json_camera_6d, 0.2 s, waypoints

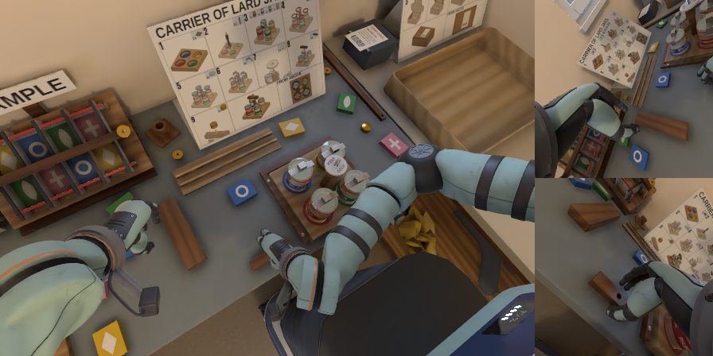R 8 171 620, -5 41 91, -54 -78 32, 42, tips 13 12 104, 17 66 105, 3 67 106. L -184 87 439, -6 41 91, -8 91 -41, 16, tips 13 -19 104, 13 -60 105, 6 -36 62. Base. Camera 656, 6 -41 -91
{"right": {"position": [0.008, 0.171, 0.620], "rotation": [-0.843, 0.472, -0.260, -0.536, -0.780, 0.323], "gripper": 0.042, "thumb": [0.013, 0.012, 0.104], "index": [0.017, 0.066, 0.105], "middle": [0.003, 0.067, 0.106]}, "left": {"position": [-0.184, 0.087, 0.439], "rotation": [0.995, 0.100, 0.018, -0.084, 0.907, -0.413], "gripper": 0.016, "thumb": [0.013, -0.019, 0.104], "index": [0.013, -0.060, 0.105], "middle": [0.006, -0.036, 0.062]}, "base": [0.000, 0.000, 0.000]}

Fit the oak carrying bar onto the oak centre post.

{"right": {"position": [0.007, 0.175, 0.629], "rotation": [-0.842, 0.472, -0.261, -0.537, -0.780, 0.323], "gripper": 0.041, "thumb": [0.013, 0.013, 0.104], "index": [0.017, 0.066, 0.105], "middle": [0.004, 0.065, 0.105]}, "left": {"position": [-0.184, 0.086, 0.438], "rotation": [0.994, 0.110, 0.015, -0.094, 0.907, -0.410], "gripper": 0.016, "thumb": [0.013, -0.019, 0.105], "index": [0.013, -0.060, 0.105], "middle": [0.006, -0.036, 0.062]}, "base": [0.001, 0.000, 0.001]}
